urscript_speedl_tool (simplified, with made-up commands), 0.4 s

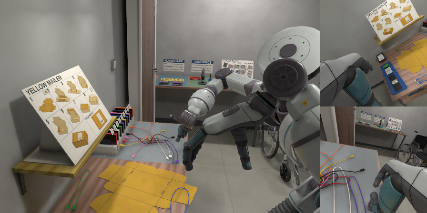R 139 766 1449, -29 95 10, 42 3 91, 6, tips 24 39 133, 27 77 135, 8 54 93. L 152 346 539, 0 100 0, 100 0 -8, 119, tips 21 14 152, 30 -130 154, 6 -130 154. Base. Camera 825, 1 35 94, 100 -2 0

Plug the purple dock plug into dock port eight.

right: speedl(in_tool([-0.021, -0.062, -0.002, 0.20, -0.04, -0.66]), a=5)
right: rq_move(242)
right: set_thumb([0.000, 0.000, 0.000])
right: set_index([0.000, 0.000, 0.000])
right: set_middle([0.000, 0.000, 0.000])
left: speedl(in_tool([0.000, 0.000, 0.000, 0.00, 0.00, 0.00]), a=5)
left: rq_move(0)
left: set_thumb([0.000, 0.000, 0.000])
left: set_index([0.000, 0.000, 0.000])
left: set_middle([0.000, 0.000, 0.000])
set_base([0.000, 0.000, 0.000])
